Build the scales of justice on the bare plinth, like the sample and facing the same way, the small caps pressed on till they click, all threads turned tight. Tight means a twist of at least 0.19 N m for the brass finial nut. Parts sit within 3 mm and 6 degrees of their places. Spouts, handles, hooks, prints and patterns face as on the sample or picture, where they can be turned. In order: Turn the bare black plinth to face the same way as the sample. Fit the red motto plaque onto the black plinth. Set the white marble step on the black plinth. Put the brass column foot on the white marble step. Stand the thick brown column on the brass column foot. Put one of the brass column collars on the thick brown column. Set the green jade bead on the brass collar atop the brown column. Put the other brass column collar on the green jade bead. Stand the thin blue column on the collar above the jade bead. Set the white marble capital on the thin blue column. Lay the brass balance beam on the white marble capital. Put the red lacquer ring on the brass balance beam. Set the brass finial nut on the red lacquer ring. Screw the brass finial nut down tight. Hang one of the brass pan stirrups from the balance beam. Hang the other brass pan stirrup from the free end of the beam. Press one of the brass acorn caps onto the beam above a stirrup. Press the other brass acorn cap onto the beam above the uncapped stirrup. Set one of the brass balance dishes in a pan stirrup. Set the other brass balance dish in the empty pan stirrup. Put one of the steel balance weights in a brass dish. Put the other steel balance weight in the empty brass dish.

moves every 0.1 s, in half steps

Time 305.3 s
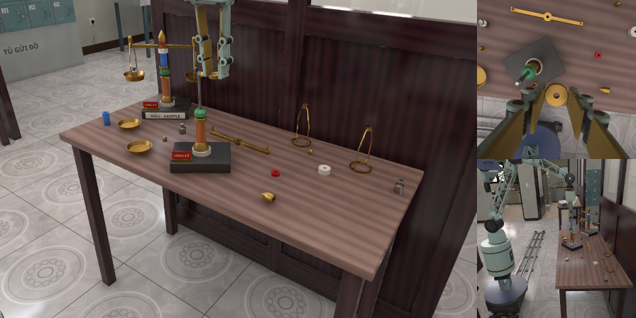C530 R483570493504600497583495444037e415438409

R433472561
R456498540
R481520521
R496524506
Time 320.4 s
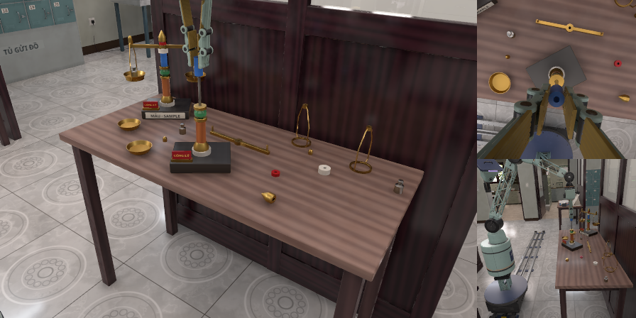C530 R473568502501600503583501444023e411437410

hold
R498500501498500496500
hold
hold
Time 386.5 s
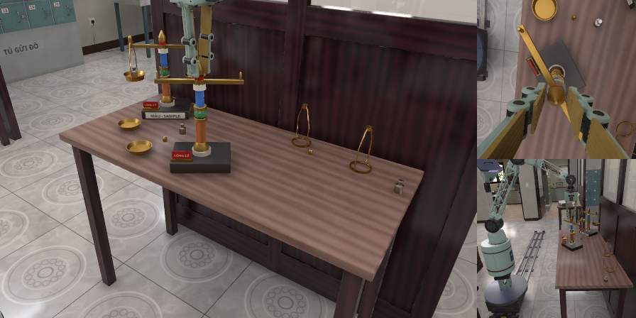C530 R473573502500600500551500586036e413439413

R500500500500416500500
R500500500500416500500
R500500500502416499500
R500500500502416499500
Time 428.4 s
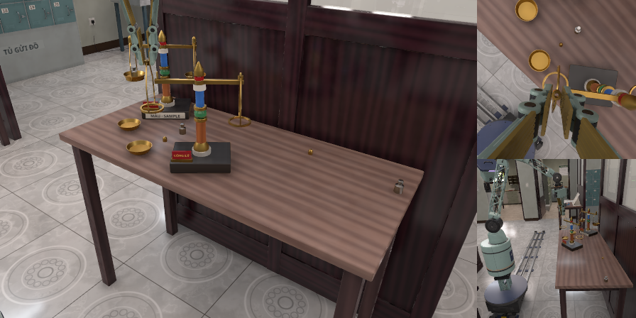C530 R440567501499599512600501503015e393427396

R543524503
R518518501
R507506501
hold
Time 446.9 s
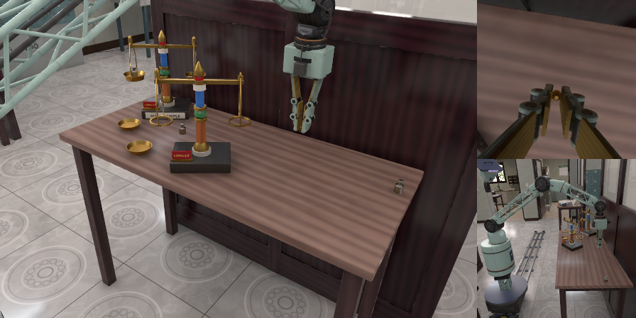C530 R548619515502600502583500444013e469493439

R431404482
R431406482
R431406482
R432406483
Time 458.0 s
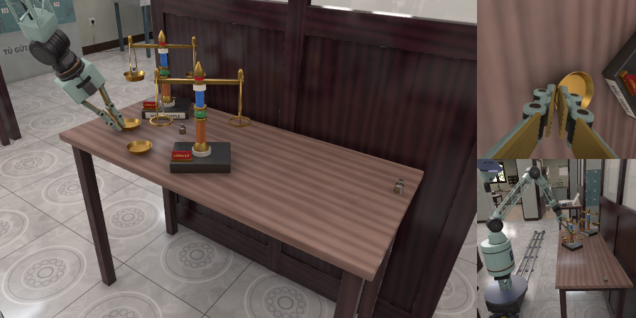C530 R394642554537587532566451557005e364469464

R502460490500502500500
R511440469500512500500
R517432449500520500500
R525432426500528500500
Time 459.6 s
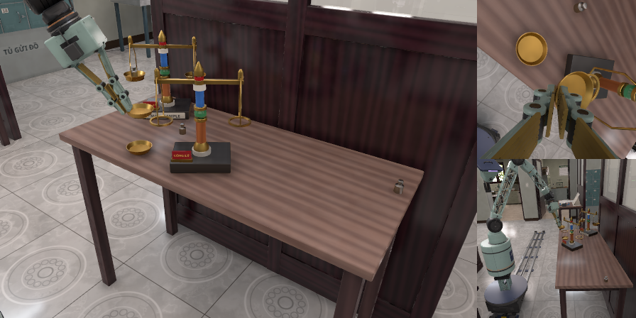C530 R419603501548588501588452502005e373438424

hold
R500498500
hold
hold
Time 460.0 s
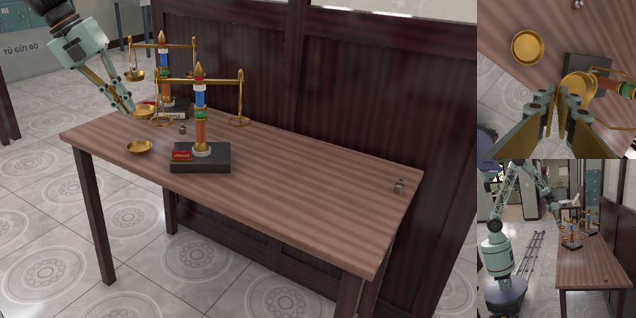C530 R420603501549587501587451502005e373438425

hold
R513500501
R529500501
R539500501501500502500
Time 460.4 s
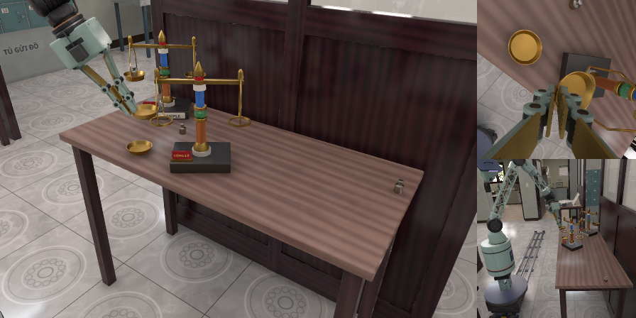C530 R423604501549587501587451502005e375439425

R544500501
R544500501502500499500
R542504502
R527508502
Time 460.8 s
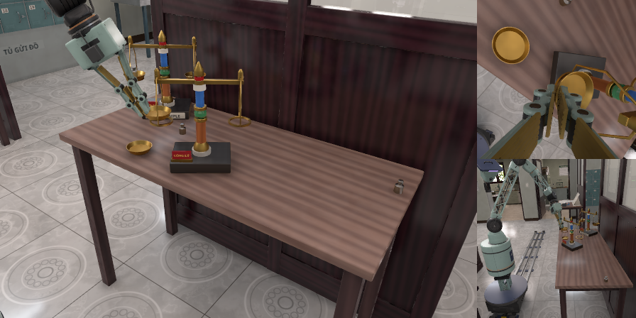C530 R432604501548588501588452502005e380439425

R512516502
R500518500501500497500
R499514498
R497506499
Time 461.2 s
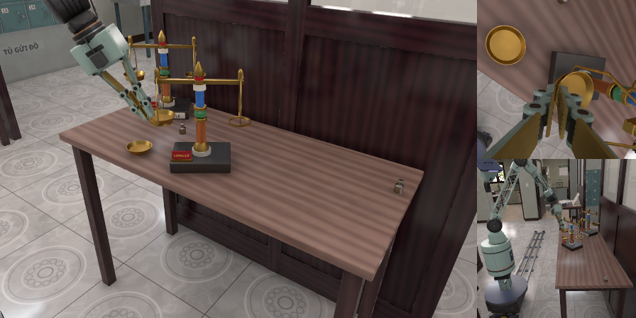C530 R433608501549587502587451501005e381440428

hold
hold
hold
R502500499500500500511
hold
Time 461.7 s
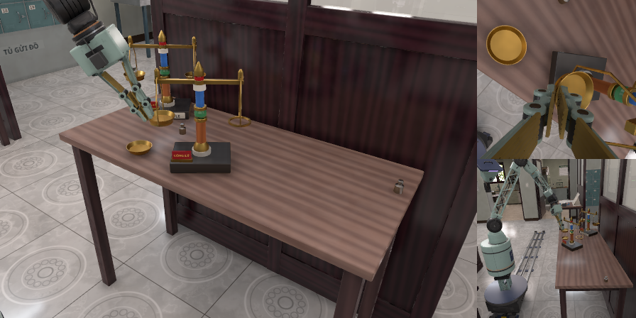C530 R433608501549587502587451501005e381440428

hold
hold
hold
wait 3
R489484500
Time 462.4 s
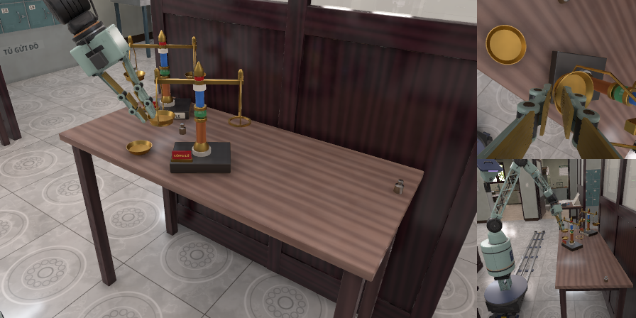C530 R433608501549587502587451501017e381440428

R479470502499498503500
R469466513500496511500
R467480529498492520500
R471504543497488529500
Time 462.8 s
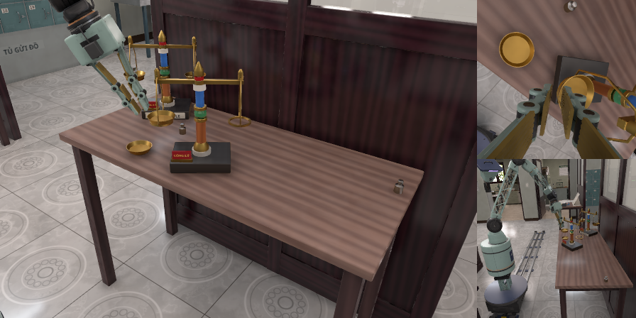C530 R428602504543590503590457504017e380438424

R474524552496486537500
R479538557495484539500
R479538559495484539500
R484538555495484539500
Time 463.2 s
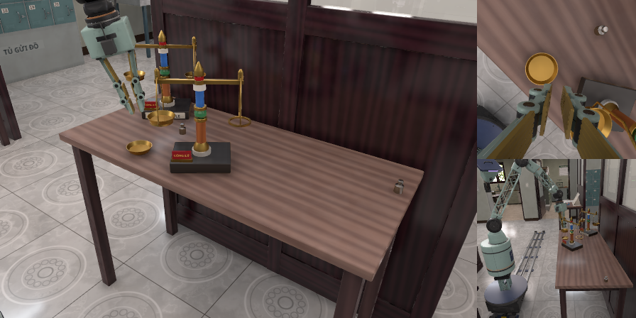C530 R423608515519598502597481516017e387443431

R491540550495484539500
R500540541495484539500
R510540535495484539500
R524542525493484540500
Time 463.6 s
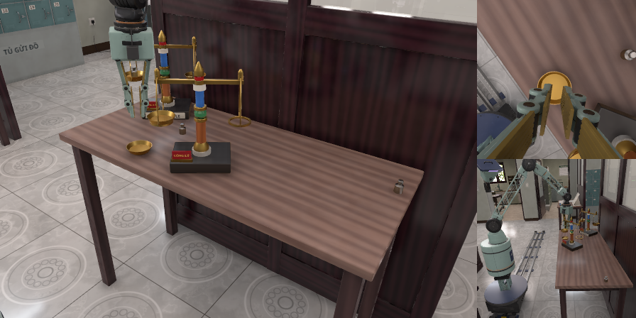C530 R422616523493600497596507527017e400453442

R533544516491486541500
R543546508491486539500
R549546503490486537500
R548546499488486533500
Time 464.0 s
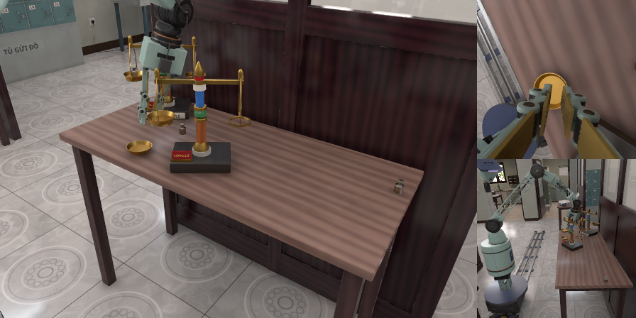C530 R430624526468594487587534535017e418470454

R540546498488488529500
R522544495491492519500
R506540493496496511500
R495524493
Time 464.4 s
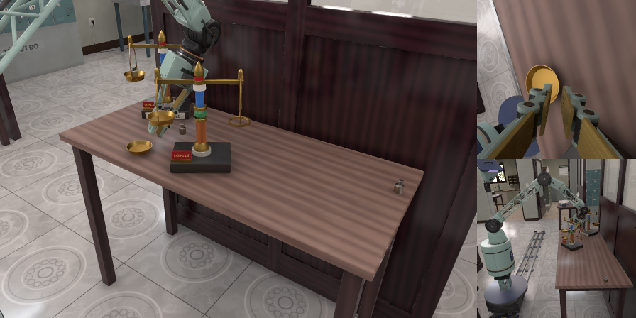C530 R435633525455587478578550538017e430485462

R498508496
hold
hold
R497510497500500500497
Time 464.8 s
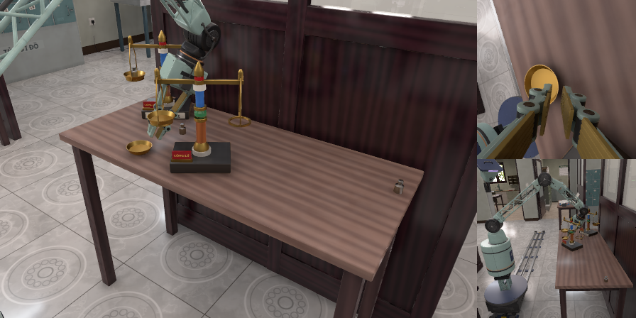C530 R435634525455587479578549538017e430485462

R491520495
R486530493
R486530493
R487528495
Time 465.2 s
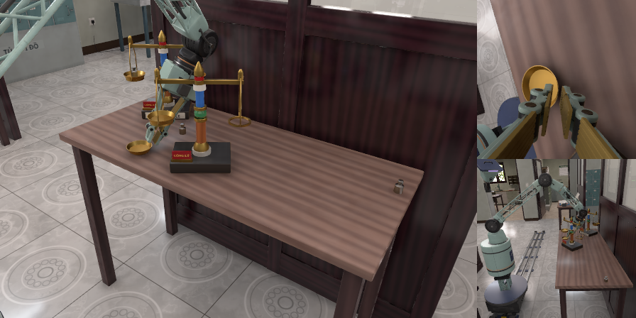C530 R432639523455587479578549538014e429487463

R489520494
R494510496
hold
hold
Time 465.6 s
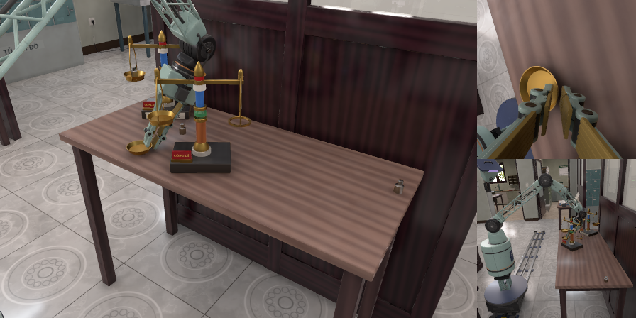C530 R431642523455587479578549538014e429487464

R500500500
R500502500500500500486
hold
hold
hold
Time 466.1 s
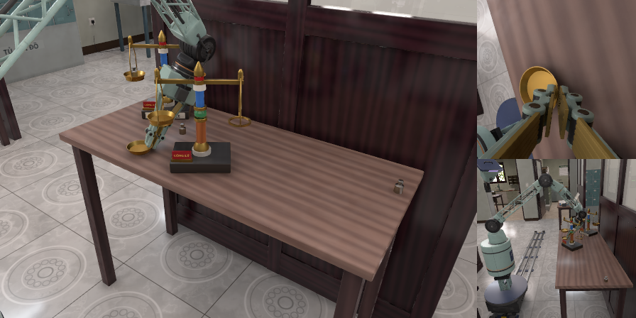C530 R431642523455587479578549538006e429488464

hold
hold
hold
hold
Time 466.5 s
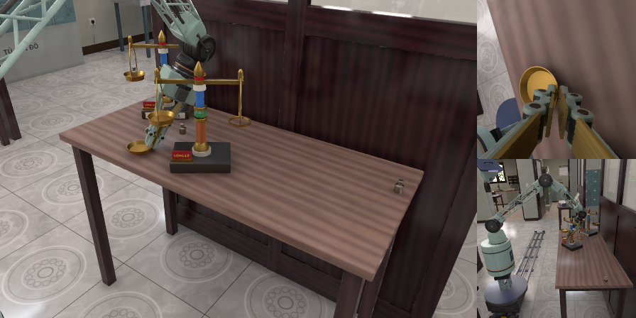C530 R431642523455587479578549538005e429487464

R503482501
R510462502500502500500
R531444506500508500500
R556438513500514500500
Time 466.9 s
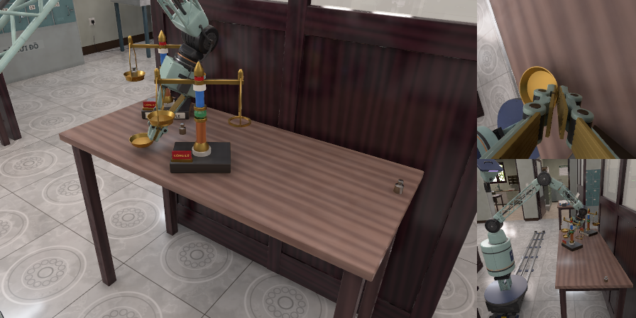C530 R435634524456587481580548535005e429484461

R580440518499520503500
R593448523499524503500
R599454523499526503500
R597454524500526500500
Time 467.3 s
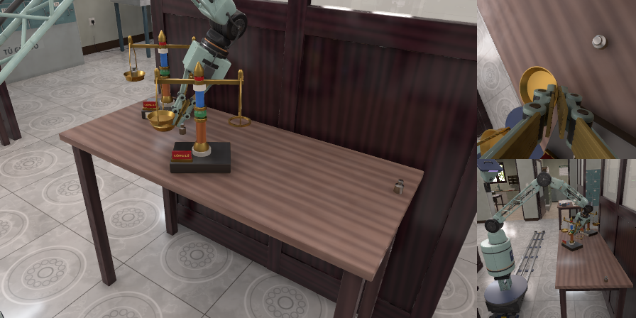C530 R454623528452587488584550521005e439485456

R599450523502528499500
R599452523502528499500
R599452523502526499500
R598454526500526500500
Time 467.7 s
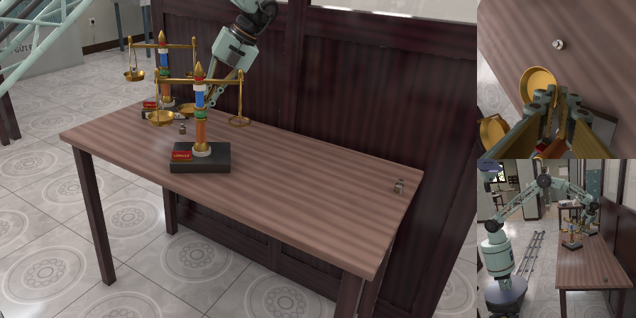C530 R475613533451587497587549504005e449488451

R599452523500526500500
R599452523503526501500
R599452523503526501500
R600454520502528499500
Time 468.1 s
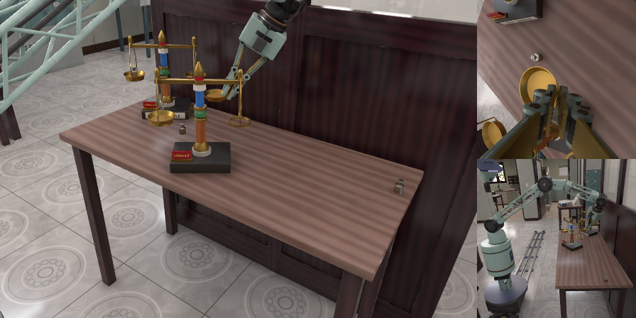C530 R496602537451587506586549488005e460494449

R601458507502526499500
R602464489502524499500
R595476464503520501500
R587488439503516501500
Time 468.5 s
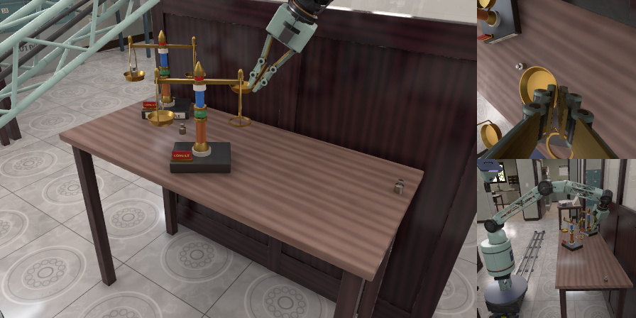C530 R516596533453587514583549475005e470500443

R571500417503510501500
R558508406
R546514400
R540516400497500497500
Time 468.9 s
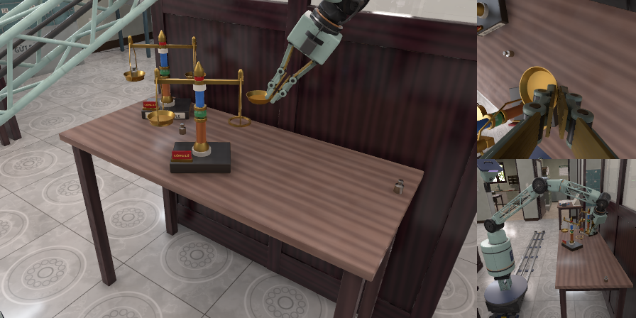C530 R528598513453586517582550473005e477495431

R520522409
R496524425
R478520455
R472512480
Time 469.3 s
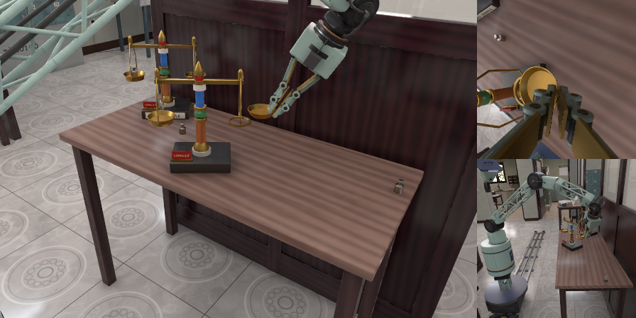C530 R527603500454587518582550472005e477487422

R479506496
hold
hold
hold
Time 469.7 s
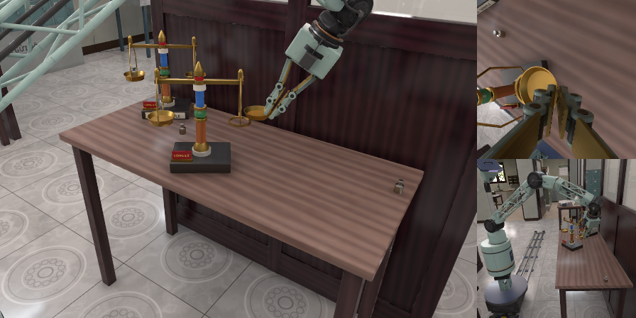C530 R525603500454587516583549472005e475485423

R482500499
R462502499
R449500498
R447502499500500500500
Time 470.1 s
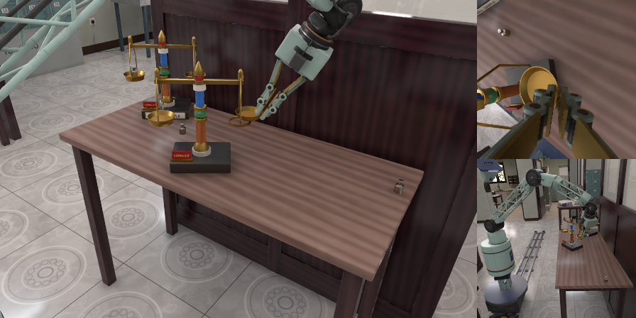C530 R517604500454587516583549472005e471481422

R458508498
R471514499
R487518499
R494516501
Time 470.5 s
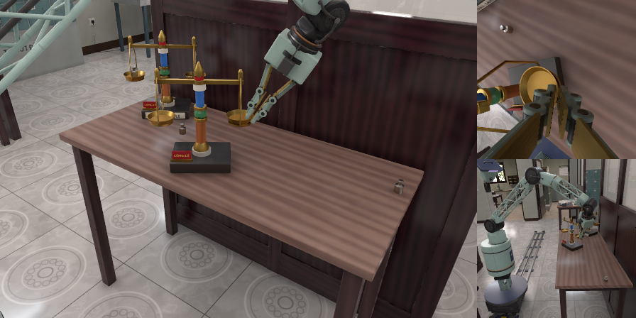C530 R512607499454587516583549472005e468478422

hold
R500502500
hold
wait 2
R500500500500500500511
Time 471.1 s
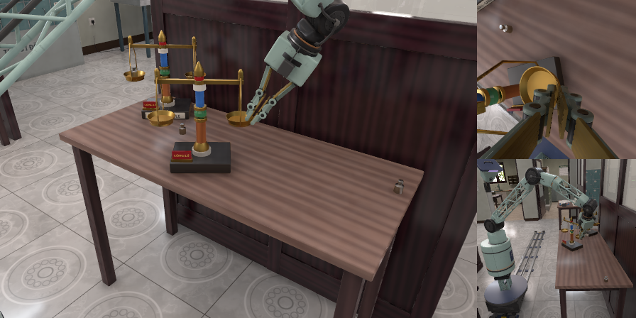C530 R512608499454587516582549472005e469478422

hold
hold
hold
hold
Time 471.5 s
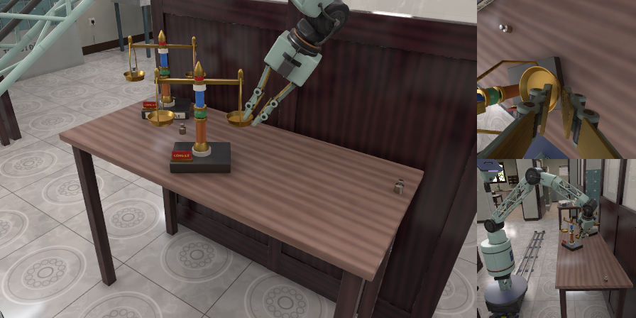C530 R512608499454587516582549472017e469478422

hold
R508486499
R521470493500498500500
R543462484503494497500
R565470479506490493500
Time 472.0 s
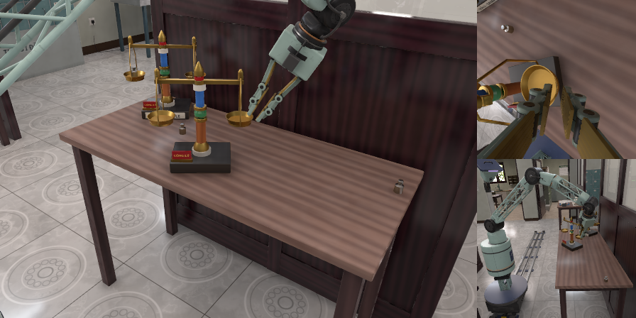C530 R516603498454587516583548474017e469478421

R585492470510486487500
R597516467513482484500
R602530463516478480500
R604532464516478480500
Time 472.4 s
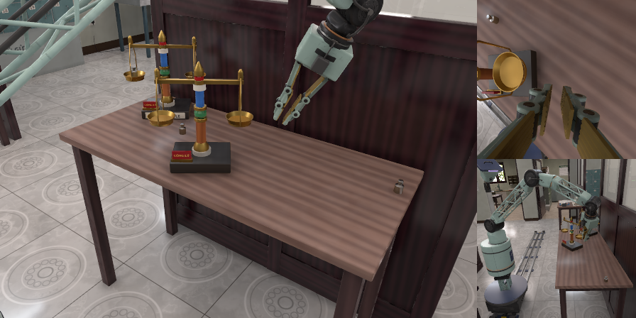C530 R535604491461590518590541489017e477482416

R603528462517480480500
R604530464518482481500
R603528462518482481500
R604530464518482481500
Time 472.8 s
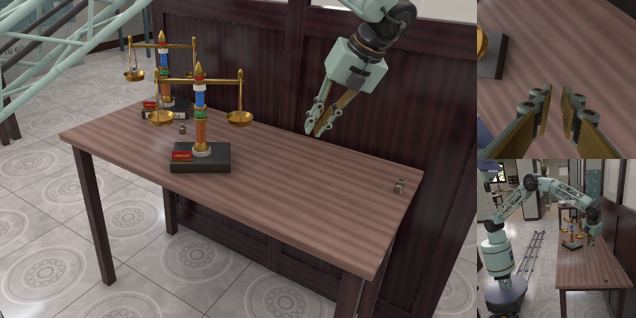C530 R556610484468592524595531507017e486490410

R604528464521482482500
R604528464522484484500
R604530464522484486500
R602530465522484486500
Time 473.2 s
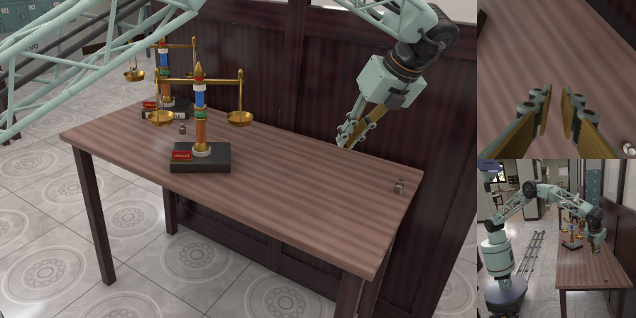C530 R578615476473590533595520523017e498501403

R604530464522484486500
R602528465523486488500
R597528467522488491500
R588526471521490493500
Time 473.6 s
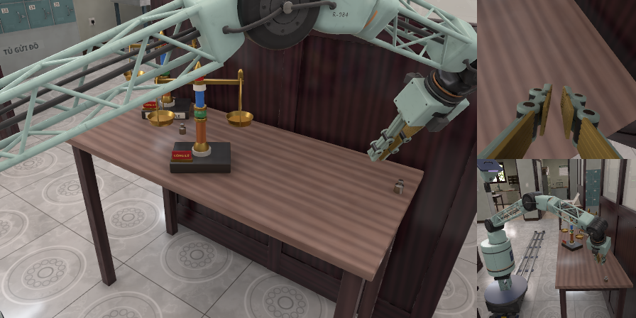C530 R598621468475587543593509536017e511521395

R575524477519492494500
R561524480517494495500
R550520485514494496500
R545522487512496497500
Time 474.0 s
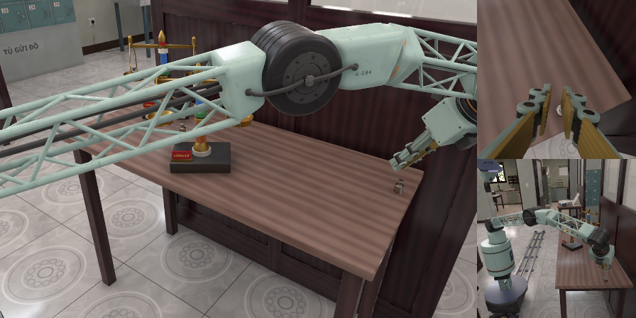C530 R611624464474583550590502543017e520544389

R530530494508498499500
R514530498506498499500
R507520501
R504510498
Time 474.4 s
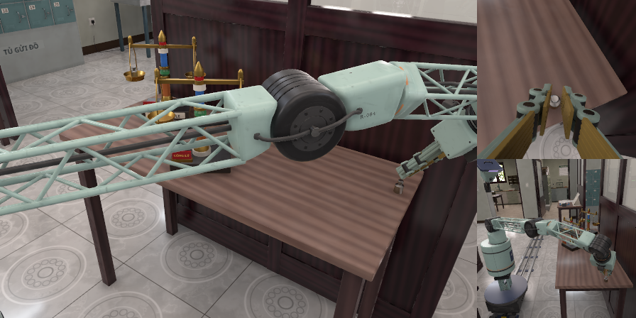C530 R615630463474581552590500544017e523560388

hold
hold
R500500500500500500527
hold
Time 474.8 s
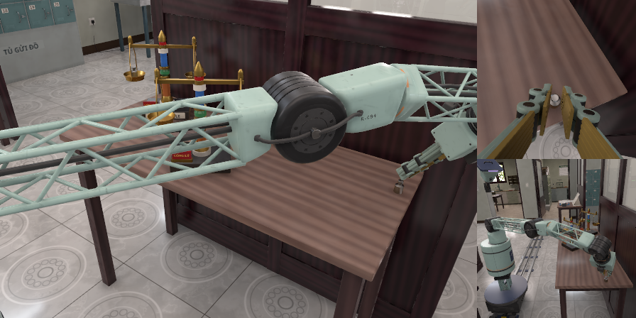C530 R616630462474581552590500544017e524560387

hold
hold
hold
hold
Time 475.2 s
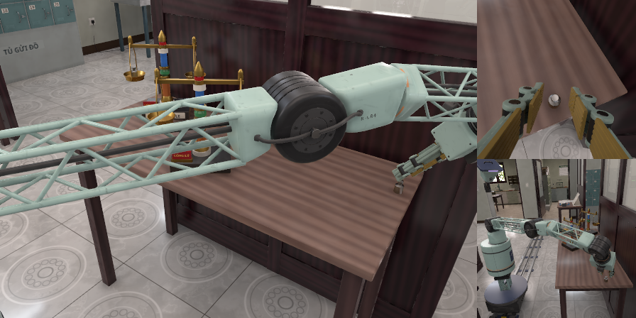C530 R616630462474581552590500544044e524559387

R500504500
R500516500
R500530500
R500542500
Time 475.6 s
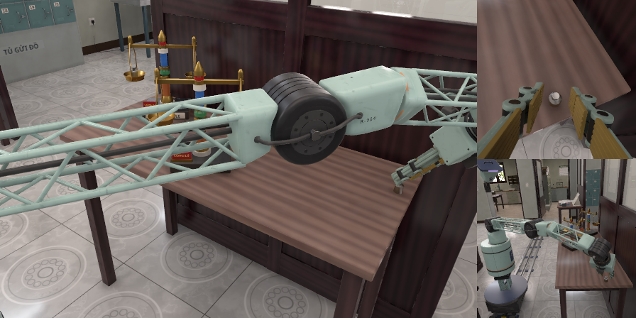C530 R615633462474581552590500544044e524560387

R500544500
R500538500
R500528500
R502516499
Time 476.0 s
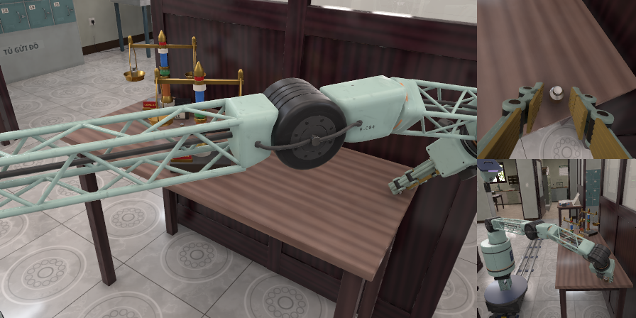C530 R615641462474581553590500544044e524562387

hold
hold
hold
R500500500500500500476
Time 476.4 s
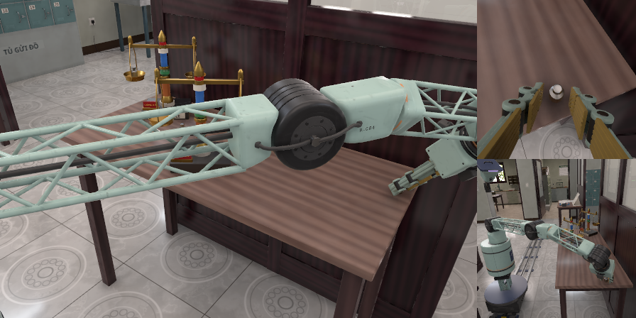C530 R615642462474581553590500544044e524563387

hold
R500500500
hold
hold
